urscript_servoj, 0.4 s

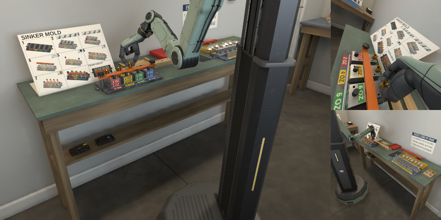R joints 70 20 93 34 -92 -52, 383 -474 946, 5 2 -100, 98 -18 4, 12, tips 19 40 148, 30 71 149, 7 71 149, -14 52 67. Torso joints 725. Base. Camera 336 900 1420, -9 -87 -49, -99 11 -1
servoj([1.2288, 0.3501, 1.6272, 0.5926, -1.5985, -0.9030])
rq_move(228)
set_thumb([0.019, 0.040, 0.148])
set_index([0.030, 0.071, 0.149])
set_middle([0.007, 0.071, 0.149])
set_ring([-0.014, 0.052, 0.067])
set_torso([0.725])
set_base([0.000, 0.000, 0.0000])

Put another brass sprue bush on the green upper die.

servoj([1.2278, 0.3438, 1.6102, 0.5916, -1.5785, -0.9163])
rq_move(255)
set_thumb([0.019, 0.050, 0.145])
set_index([0.029, 0.066, 0.147])
set_middle([0.007, 0.065, 0.147])
set_ring([-0.013, 0.051, 0.067])
set_base([0.000, 0.000, -0.0002])
